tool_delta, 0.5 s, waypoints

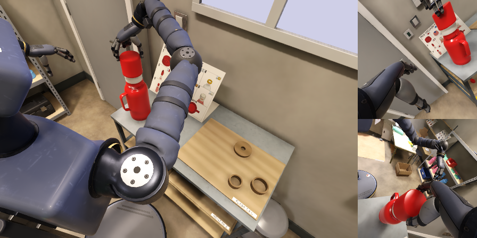R -195 443 703, 0 100 0, -98 0 -18, 83, tips 15 -1 124, 24 97 125, 6 97 125, -10 42 56, -22 41 51. L -532 526 730, 19 97 17, -72 26 -65, 96, tips 15 12 123, 21 -106 124, 4 -106 125, -13 -107 122, -28 -104 102. Camera 817, 2 78 63, 100 -3 0

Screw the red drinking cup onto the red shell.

R500501546500500481486t501527500i499486501m500486499r500500500l500500500 L500500500
